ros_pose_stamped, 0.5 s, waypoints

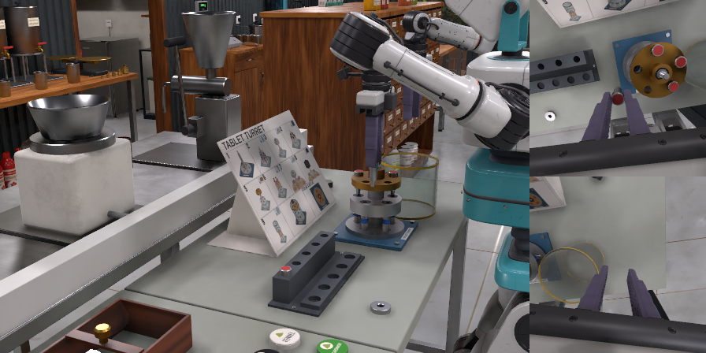R 359 -335 247, 0 0 -100, -26 -97 0, 35. L 340 88 218, 0 1 -100, -3 -100 -1, 23. Base. Camera -76 1468 614, 43 -85 -29, -89 -45 -2
right_pose: {position: {x: 0.3594, y: -0.3349, z: 0.2471}, orientation: {x: -0.992, y: 0.130, z: 0.000, w: 0.001}}
right_gripper: {position: 0.0352}
left_pose: {position: {x: 0.3400, y: 0.0881, z: 0.2184}, orientation: {x: -1.000, y: 0.015, z: 0.001, w: 0.005}}
left_gripper: {position: 0.0231}
base: {forward: 0.0000, left: 0.0000, turn_left: 0.000}

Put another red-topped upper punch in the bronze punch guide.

right_pose: {position: {x: 0.3595, y: -0.3349, z: 0.2474}, orientation: {x: -0.992, y: 0.130, z: 0.000, w: 0.002}}
left_pose: {position: {x: 0.3228, y: 0.0218, z: 0.2204}, orientation: {x: -1.000, y: 0.016, z: 0.001, w: 0.001}}
left_gripper: {position: 0.0001}
base: {forward: 0.0001, left: 0.0000, turn_left: 0.000}
